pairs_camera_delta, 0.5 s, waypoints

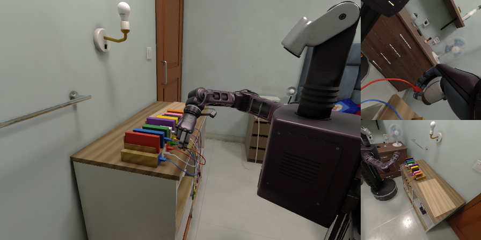R 12 95 678, -27 94 23, -23 17 -96, 8, tips 11 28 104, 19 48 105, 5 49 105, -8 36 47, -18 35 43. Base. Camera 1214, 3 -94 -34

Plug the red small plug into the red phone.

position x=-57 y=-5 z=+41 rotation rx=+4.5 ry=+7.4 rz=-3.7 grip=-8 thumb thumb_x=+2 thumb_y=+18 thumb_z=-7 index index_x=-2 index_y=-10 index_z=-4 middle middle_x=+0 middle_y=-8 middle_z=-3 ring ring_x=+0 ring_y=+0 ring_z=+0 little little_x=+0 little_y=+0 little_z=+0
